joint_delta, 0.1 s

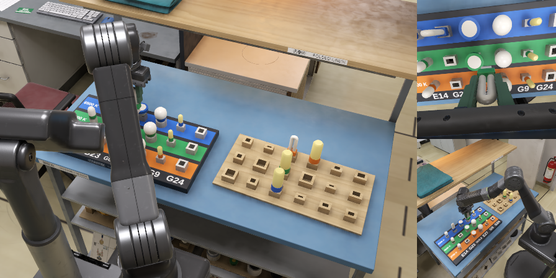R joints -37 42 70 0 68 38, 553 289 1054, 0 0 -100, -1 -100 0, 25. Torso joints 527. Base. Camera -411 -335 1997, 66 25 -71, 36 -93 1

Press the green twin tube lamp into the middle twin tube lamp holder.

R454540430503528545475 B500500500
